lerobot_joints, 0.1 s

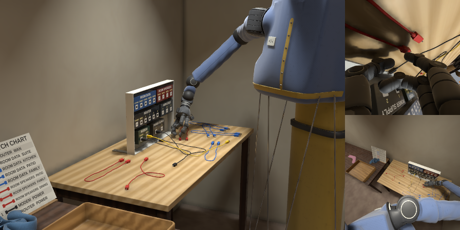R joints 102 120 -144 99 -28 25 -24, 287 -718 861, 52 43 -74, -17 90 41, 0, tips 0 -29 170, 15 12 178, -15 -25 119. Torso joints 914. Base. Camera 1459 1492 1573, -44 -86 -23, -89 46 0
{"j1.pos": 102.5, "j2.pos": 120.5, "j3.pos": -144.2, "j4.pos": 99.0, "j5.pos": -27.9, "j6.pos": 25.0, "j7.pos": -23.9, "grip.pos": 0, "thumb_x.pos": 0.0, "thumb_y.pos": -28.8, "thumb_z.pos": 170.3, "index_x.pos": 15.2, "index_y.pos": 12.5, "index_z.pos": 178.2, "middle_x.pos": -15.2, "middle_y.pos": -25.4, "middle_z.pos": 118.8, "t1.pos": 914.1, "forward.pos": 0.0, "left.pos": 0.0, "turn_left.pos": 0.0}

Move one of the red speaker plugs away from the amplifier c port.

{"j1.pos": 110.6, "j2.pos": 125.9, "j3.pos": -143.0, "j4.pos": 98.1, "j5.pos": -39.4, "j6.pos": 22.1, "j7.pos": -29.0, "grip.pos": 0, "thumb_x.pos": 0.0, "thumb_y.pos": -27.9, "thumb_z.pos": 169.4, "index_x.pos": 15.2, "index_y.pos": 12.4, "index_z.pos": 178.2, "middle_x.pos": -15.2, "middle_y.pos": -25.4, "middle_z.pos": 118.6, "t1.pos": 914.0, "forward.pos": 0.0, "left.pos": 0.0, "turn_left.pos": 0.0}
